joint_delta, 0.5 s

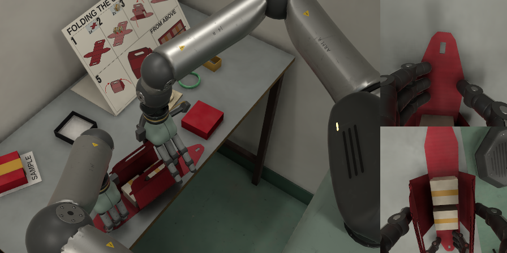R joints 115 25 -121 101 -66 18 -3, 535 -135 128, 1 1 -100, -97 23 -1, 79, tips 0 -50 144, 23 102 130, 0 47 146, -23 102 130. L joints 100 5 -125 76 -59 18 -30, 581 36 20, 0 -1 -100, 98 -22 0, 34, tips 0 27 145, 23 -25 147, 0 -25 147, -23 -24 146. Torso joints 714. Base. Camera 101 373 1089, 34 -51 -79, -83 -55 0

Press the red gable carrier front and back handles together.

R500499500497500502498426t500531495i500493506m500456490r500493506 L488500495494508500495501t500502501i500493502m500502501r500500500 T499 B500500500
